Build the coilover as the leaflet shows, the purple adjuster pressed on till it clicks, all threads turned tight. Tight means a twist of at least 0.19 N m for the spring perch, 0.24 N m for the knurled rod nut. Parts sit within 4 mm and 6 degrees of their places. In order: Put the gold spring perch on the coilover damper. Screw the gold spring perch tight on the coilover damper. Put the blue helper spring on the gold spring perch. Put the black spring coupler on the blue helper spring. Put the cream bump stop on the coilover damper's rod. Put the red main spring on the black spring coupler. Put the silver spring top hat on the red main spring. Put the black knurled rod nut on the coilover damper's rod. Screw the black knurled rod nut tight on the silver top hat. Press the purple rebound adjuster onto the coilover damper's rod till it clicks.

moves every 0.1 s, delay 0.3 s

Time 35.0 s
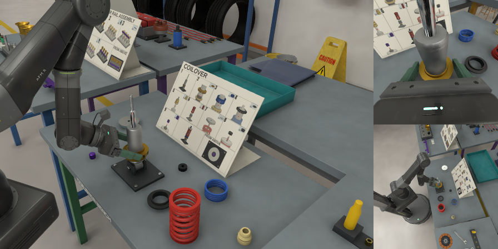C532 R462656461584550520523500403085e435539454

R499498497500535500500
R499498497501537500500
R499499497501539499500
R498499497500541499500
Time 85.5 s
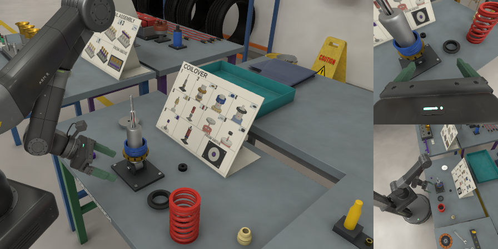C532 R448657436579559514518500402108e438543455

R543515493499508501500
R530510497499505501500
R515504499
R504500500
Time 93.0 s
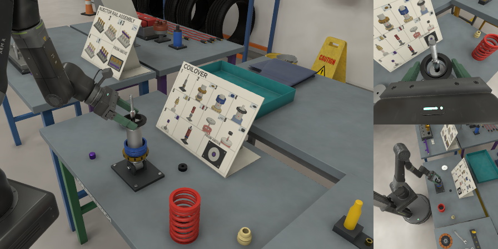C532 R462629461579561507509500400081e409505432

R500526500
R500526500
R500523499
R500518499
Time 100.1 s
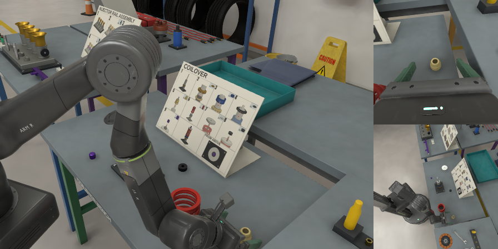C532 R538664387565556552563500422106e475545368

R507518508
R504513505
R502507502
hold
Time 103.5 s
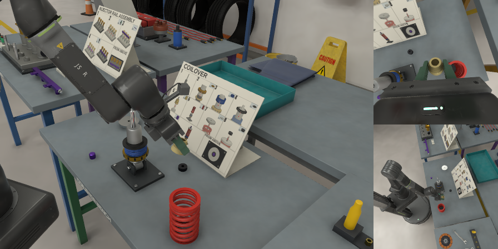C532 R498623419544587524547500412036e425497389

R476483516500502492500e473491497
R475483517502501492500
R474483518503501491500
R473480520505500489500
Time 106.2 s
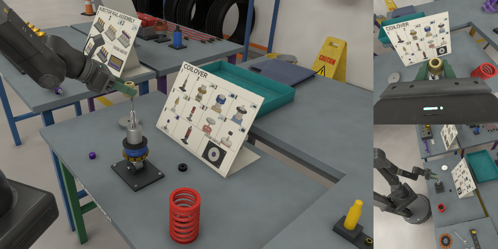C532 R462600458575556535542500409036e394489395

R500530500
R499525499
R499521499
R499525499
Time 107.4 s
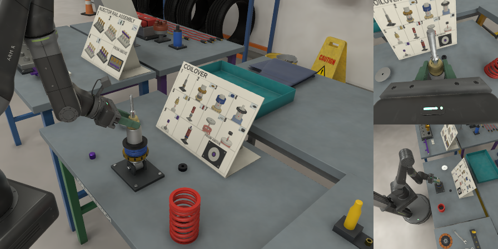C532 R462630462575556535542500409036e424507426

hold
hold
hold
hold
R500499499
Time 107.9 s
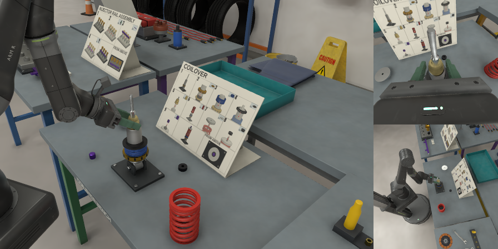C532 R462630462575556535542500409061e424508426

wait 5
R499499499
hold
hold
hold
R484486493500500500540
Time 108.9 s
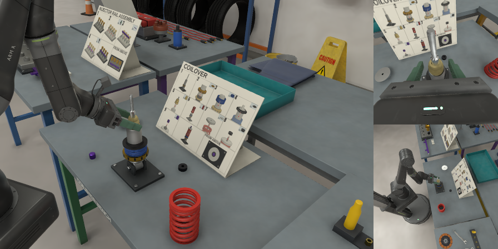C532 R462630462575556535542500409064e424507426

R470472485500500500540
R469465476500502500540
R479470469500505501540
R501485462500511501540
R523501456500516501529
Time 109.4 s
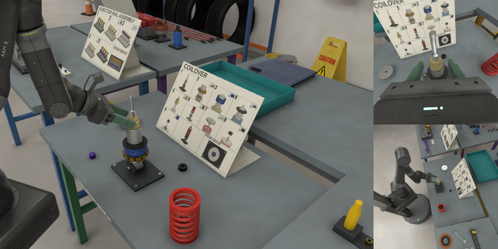C532 R456624459575556535542500409064e416502421

R533516456500517501500
R534525457500517501500
R533530458499517501500
R531532459499516501500
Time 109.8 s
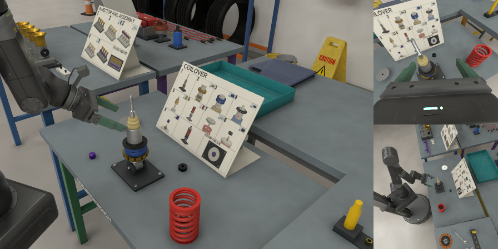C532 R455617443579557523528501404104e408495409

R530534460500516501500
R530534460500516501500
R529534461500516501500
R527533462500515501500
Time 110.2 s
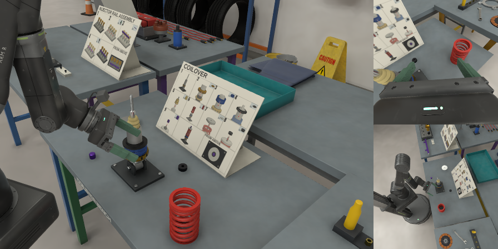C532 R469629424581558503504500400109e431505411

R521527469499512501500
R514519478499508500500
R506509490500504500500
R502502497
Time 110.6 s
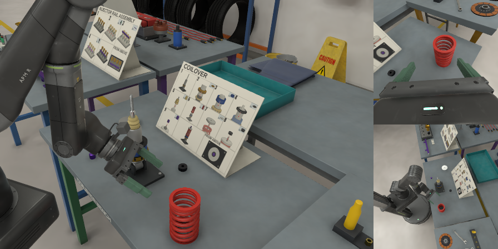C532 R482645407579560485480501402109e453520407

hold
hold
hold
hold
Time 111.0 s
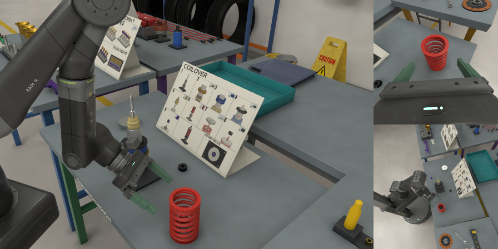C532 R486650401577560479473500404109e459525404

R499500501
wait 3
R509505497
R519510493
R524512492
R523511493
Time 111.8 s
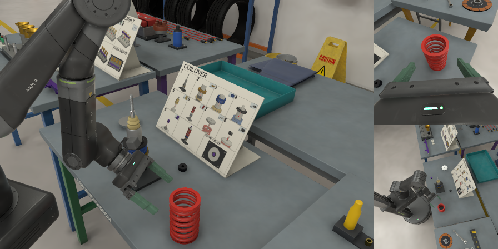C532 R486650401577560479473500404109e459525405

R519510494
R515508495
R512507496
R510505497
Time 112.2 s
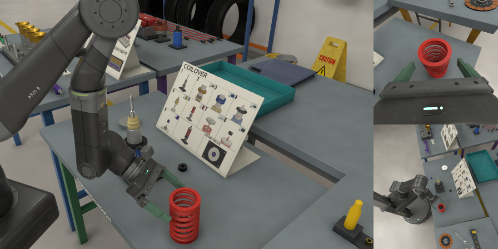C532 R496655398577560478473500404109e464530399

R505502498
hold
hold
R499499500500500500460
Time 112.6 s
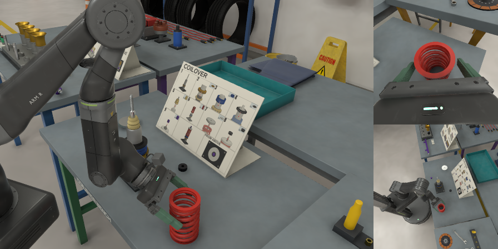C532 R502659396577560479473500404109e467533396

R499499500500500500460
R499499500500500500460
hold
R499500500500500499460
R499500500500500499460
R499500500500501500490
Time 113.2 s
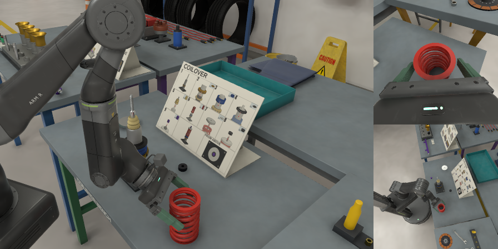C532 R503659396577561479473500404109e467533396

R499500500500501500490
R499500500500500500490
hold
hold
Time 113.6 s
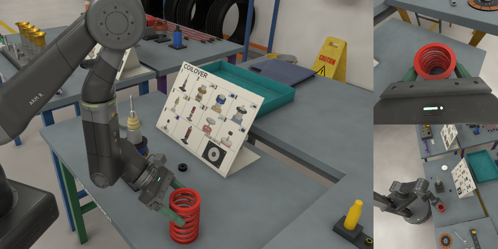C532 R503659396577560478473500404082e467533396

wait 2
R498478502
R496456506500499500500
R492443513500498499500
R486443519500497498500
R485444522500496498500
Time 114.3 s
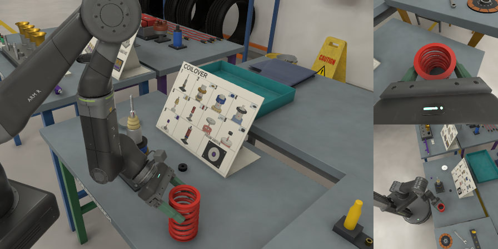C532 R502656397576561478473500404082e465530396

R484446523500496499500
R484446524500496499500
R484447525500496498500
R484448525500496498500
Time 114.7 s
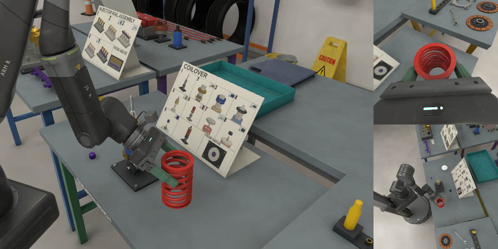C532 R497630405577561482477500403082e441508398

R483449527500495499500
R481451530500495499500
R479454533501495498500
R477458536501494498500
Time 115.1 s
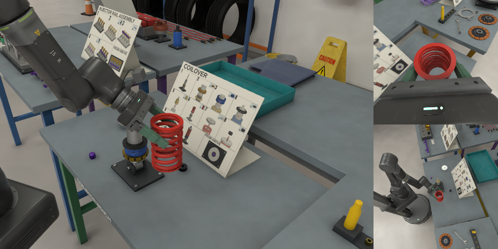C532 R491611415578561486482500402082e414494397

R475463539500493499500
R473468542500493499500
R471473545500493498500
R470479547500492498500
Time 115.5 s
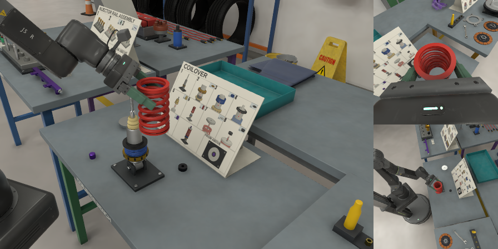C532 R480590431579561494492500400082e392488392

R471484546500492499500
R476490538500494499500
R483494528500496499500
R491496515
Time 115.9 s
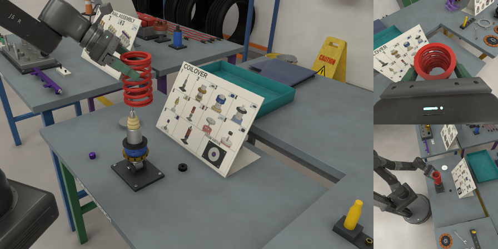C532 R468580451579561502503500400082e385487389

R497497504501499499500
hold
hold
hold
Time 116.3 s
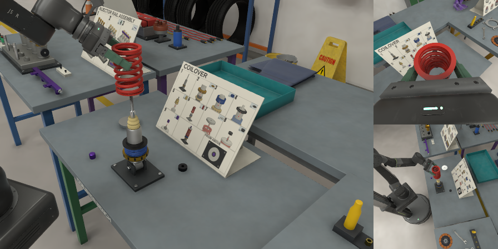C532 R461579461579561506508500400082e384488393

hold
hold
R500497499
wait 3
R498521499
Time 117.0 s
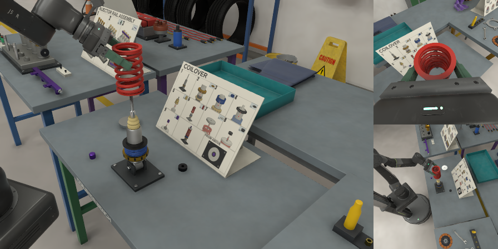C532 R462579461579560507509500400082e384488392

R498544499
R499554499
R499553499499500500500
R498553498
R497552498
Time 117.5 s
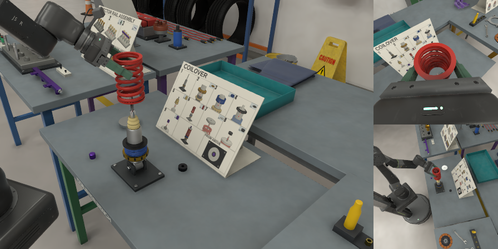C532 R462589461580560507509501400082e388489400

R498544498
R498533498
R498521498
R498512498
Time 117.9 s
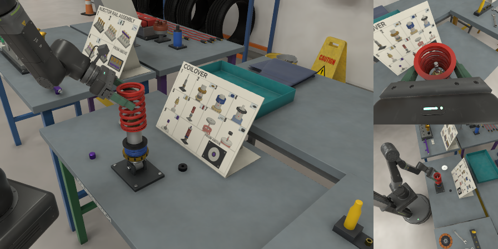C532 R462613461580560507509500400082e400497420

R499505499
hold
hold
hold
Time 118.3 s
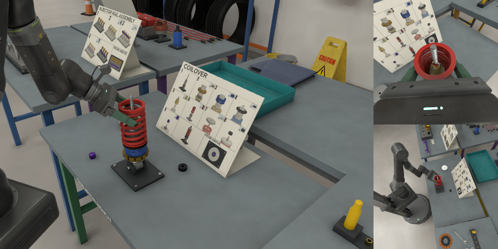C532 R462625461580560507509500400082e407503430

R499499499500500500526
hold
hold
hold
hold
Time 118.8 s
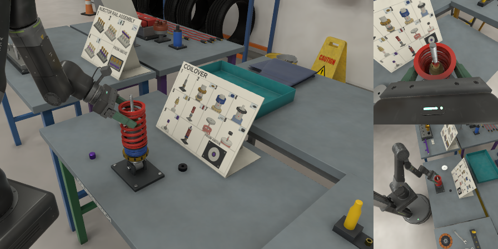C532 R462626461579560507509500400082e408504431

hold
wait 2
R479495497
R459493497500499500500
R451499504500496499500
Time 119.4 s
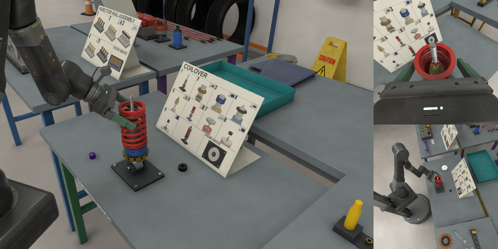C532 R462625461579560507509500400108e408504431

R456510513500493499500
R469522527500489499500
R482531539501487499500
R492533545501486499500
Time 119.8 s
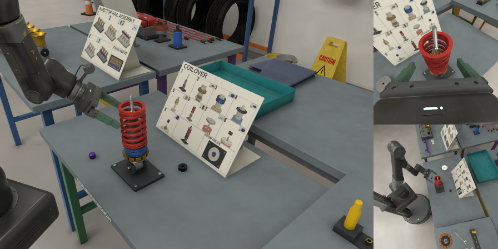C532 R447624461580560509511500401108e397502433

R496531548501486499500
R497530549501487499500
R498529550501488499500
R499528551501488499500
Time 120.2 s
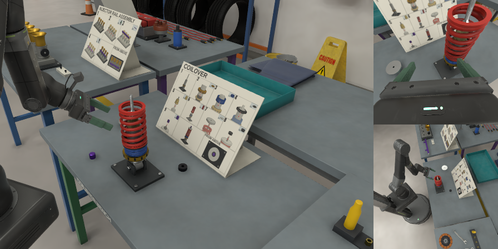C532 R438636477578558524529500404108e396513448

R499528551501487500500
R499527550501487500500
R500527550501488499500
R500527550501488499500
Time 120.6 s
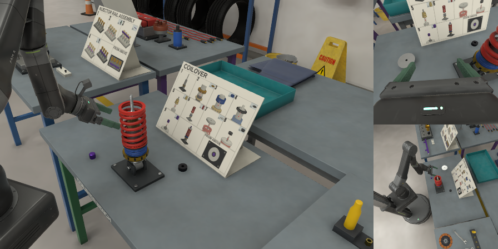C532 R437649499573556538546500411108e400527462

R500526549501488499500
R501521540501490500500
R501514528501493500500
R501506514500496500500
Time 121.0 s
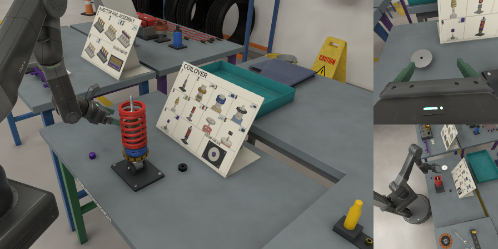C532 R436662521566555551561500421108e404541470

hold
hold
hold
hold
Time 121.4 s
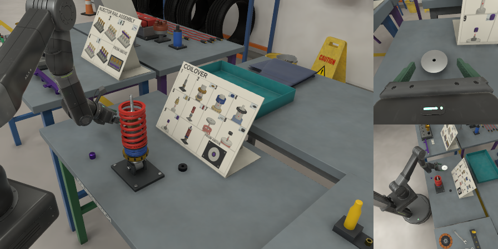C532 R436668534561554558569500428108e407549474

hold
R505506507
R510513513
R511515515
R510513513
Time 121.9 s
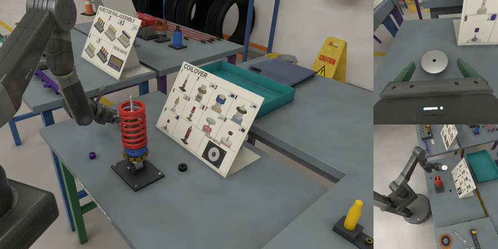C532 R436668534560555558570500428108e407549474

R507512508
R504510504
R501505501
R500501500
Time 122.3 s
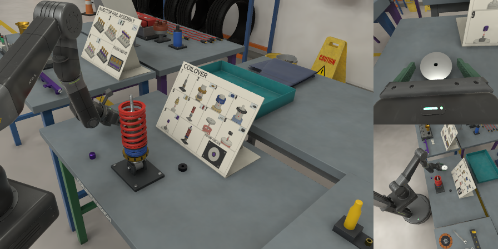C532 R440674540560555558569500428108e410556477

hold
hold
R500499500501500500460
R500499500501500500460
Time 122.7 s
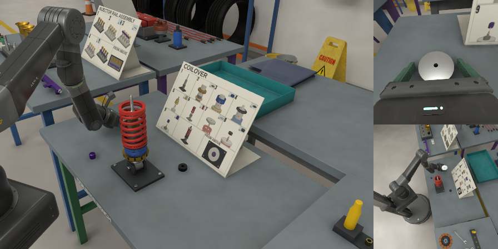C532 R442678542560555558570500428108e411559478

R500499499500500500460
R500499499500500500460
R500499499500500500490
R500498499500500500490
R500499499500500500490
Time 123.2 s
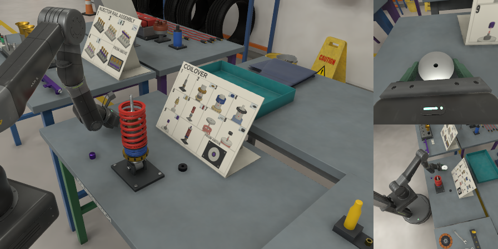C532 R442678542560554558570500428086e411559478

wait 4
R500477495
R500456490500501500500
R500450478500503500500
R500455466500505500500
R500457461500506499500
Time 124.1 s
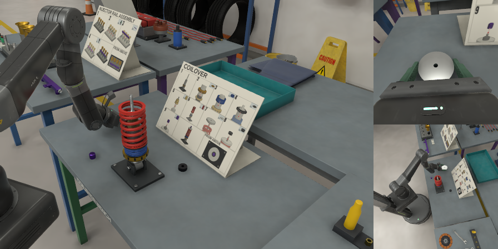C532 R442675541560554558570500428086e411556476

R501458459500506499500
R501458459500506500500
R501458459500507500500
R500458459500506499500
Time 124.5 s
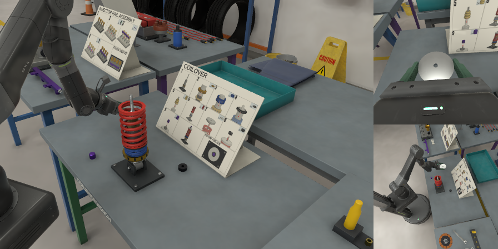C532 R442654528564555555565500424086e408536466

R500458458500506499500
R501458458500507500500
R500458459500506500500
R500458459500506500500
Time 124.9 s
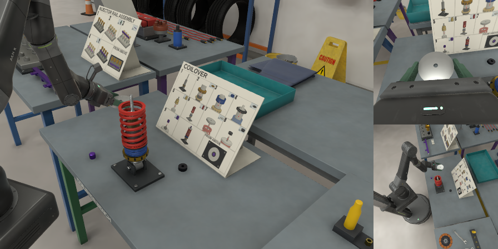C532 R442636511568554549558500419086e404518452

R500458458500506500500
R500459458500506499500
R500460460500506499500
R500467468500505500500
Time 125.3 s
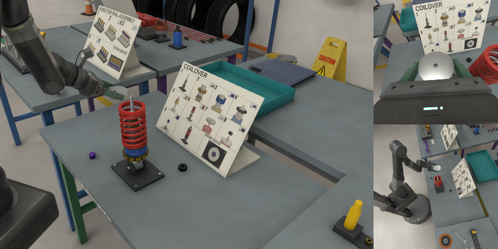C532 R442618492572555543551500414086e398502432

R500476477500504500500
R500487488
hold
hold
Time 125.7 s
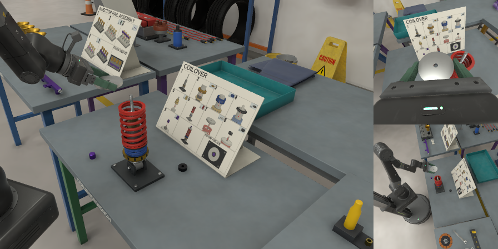C532 R442601476575555537544500410086e389491409

hold
R515500491
R531500482
R537500478
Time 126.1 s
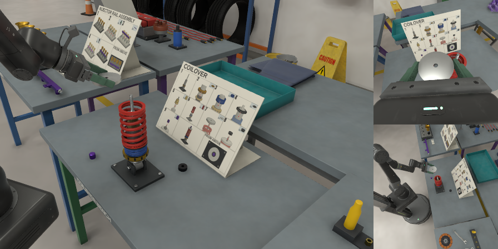C532 R442598473576555535542500409086e388490405

R534501479
R527506483
R519510488
R510511494
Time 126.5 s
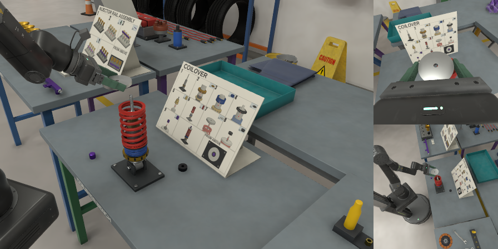C532 R453599467576555536542500409086e392490401

R502511498
R499511500
R499512500
R500515499
